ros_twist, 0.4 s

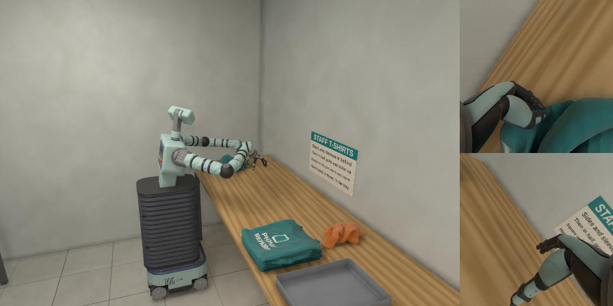R 618 -221 182, 8 2 -100, 98 19 8, 81, tips 13 -11 103, 18 89 104, 4 89 106. L 662 230 26, -25 5 -97, -95 20 26, 2, tips 14 -35 103, 18 -48 105, 3 -49 104. Base. Camera -184 -2130 960, 28 91 -31, 95 -30 -1

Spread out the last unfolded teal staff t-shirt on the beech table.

right_twist: {linear: {x: 0.000, y: 0.000, z: 0.000}, angular: {x: 0.00, y: 0.00, z: 0.00}}
right_gripper: {position: 0.081}
right_thumb: {thumb_x: 0.000, thumb_y: 0.000, thumb_z: 0.000}
right_index: {index_x: 0.000, index_y: 0.000, index_z: 0.000}
right_middle: {middle_x: 0.000, middle_y: 0.000, middle_z: 0.000}
left_twist: {linear: {x: 0.013, y: -0.007, z: 0.073}, angular: {x: -0.03, y: -0.16, z: 0.00}}
left_gripper: {position: 0.000}
left_thumb: {thumb_x: 0.000, thumb_y: 0.000, thumb_z: 0.000}
left_index: {index_x: 0.000, index_y: 0.000, index_z: 0.000}
left_middle: {middle_x: 0.002, middle_y: 0.002, middle_z: 0.002}
cmd_vel: {linear: {x: 0.000, y: 0.000}, angular: {z: 0.000}}
